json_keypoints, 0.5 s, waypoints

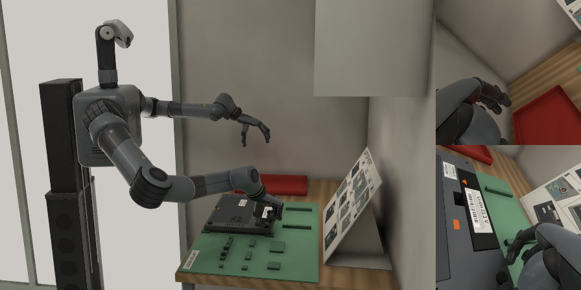R 582 -108 40, -1 1 -100, 83 56 0, 12, tips 17 26 108, 26 65 109, 6 44 68, -13 41 60. L 573 400 214, 18 6 -98, -98 1 -18, 85, tips 17 4 124, 28 -97 125, 6 -98 125, -17 -97 121. Base. Camera 453 -1560 666, -2 97 -23, 100 2 -3
{"right": {"points": [582.4, -108.7, 160.1, 568.1, -116.8, 40.1, 595.0, -98.7, 40.1], "thumb": [16.5, 25.7, 108.3], "index": [25.6, 65.2, 109.3], "middle": [5.6, 44.1, 67.8], "ring": [-13.4, 41.5, 59.7]}, "left": {"points": [551.0, 392.8, 332.2, 521.4, 400.6, 204.8, 624.8, 399.6, 224.1], "thumb": [16.8, 3.9, 123.7], "index": [28.2, -97.2, 124.9], "middle": [5.6, -98.2, 125.1], "ring": [-17.1, -97.5, 121.0]}, "base": [0.0, 0.0, 0.000]}

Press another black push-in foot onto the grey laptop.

{"right": {"points": [516.3, -160.0, 184.0, 513.4, -160.5, 62.9, 544.7, -152.8, 66.5], "thumb": [17.2, 25.8, 107.3], "index": [25.5, 66.1, 109.3], "middle": [5.6, 44.2, 74.1], "ring": [-13.3, 40.6, 66.1]}, "left": {"points": [550.9, 392.8, 332.2, 521.6, 400.5, 204.8, 624.5, 399.6, 224.1], "thumb": [17.4, 4.3, 123.9], "index": [28.3, -97.7, 125.1], "middle": [5.6, -98.0, 124.8], "ring": [-17.6, -98.1, 121.1]}}
